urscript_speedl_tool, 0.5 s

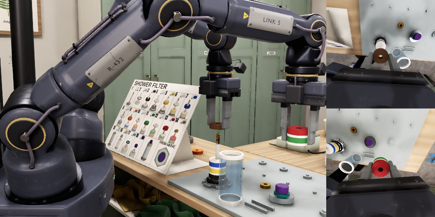R 293 176 771, 0 100 1, 76 1 -65, 44. L 147 179 956, 0 100 0, 57 0 -82, 45. Base. Camera 365, 0 15 99, 100 0 0

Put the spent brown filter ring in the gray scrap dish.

speedl(in_tool([-0.001, 0.000, 0.000, 0.00, 0.00, 0.00]), a=5) # right
rq_move(175) # right
speedl(in_tool([0.084, -0.032, -0.003, 0.00, 0.00, 0.00]), a=5) # left
rq_move(174) # left
set_base([0.000, 0.000, 0.000])
